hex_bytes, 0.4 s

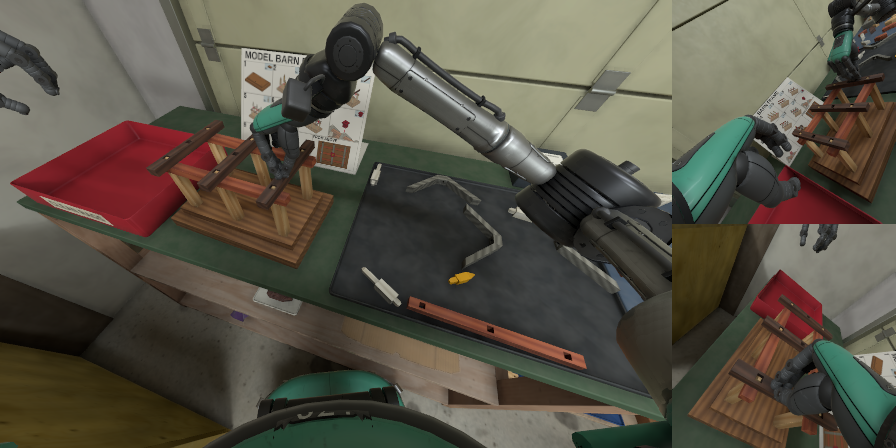R -93 252 323, -6 100 1, -93 -6 37, 0, tips 15 42 124, 24 49 125, 6 49 125, -10 41 61, -21 41 55. L -460 147 364, 30 93 20, -77 36 -53, 36, tips 15 -21 124, 23 -73 126, 6 -73 126, -10 -41 66, -22 -39 59. Base. Camera 448, 1 78 63, 100 -1 0

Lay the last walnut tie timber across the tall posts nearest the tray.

8027F6878800800800FFF7FF7C881480080080080C80C80C8037FC80D7FB7F380D8008008008008008009DD800800800800800800800800800800800800800800800800800800
